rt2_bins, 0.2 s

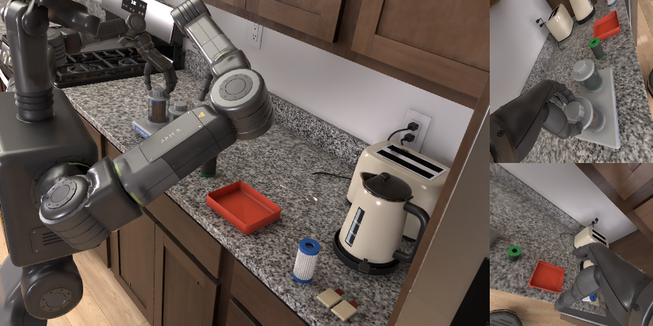R 433 54 1270, 0 0 -100, 100 0 0, 96, tips 15 -12 123, 21 106 124, 4 106 125, -13 107 122, -28 104 102. L 462 537 1089, 0 0 -100, -67 75 0, 51, tips 15 -13 124, 21 -80 126, 4 -80 126, -12 -80 122, -28 -82 109. Base. Camera -110 -849 1702, 50 70 -51, 85 -52 11

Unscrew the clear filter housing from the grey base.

0 128 128 128 128 128 128 0 128 128 128 128 128 128 128 128 128 128 128 128 128 128 128 128 128 127 128 128 128 143 128 122 128 128 134 128 128 134 128 128 133 128 128 133 128 128 128 128
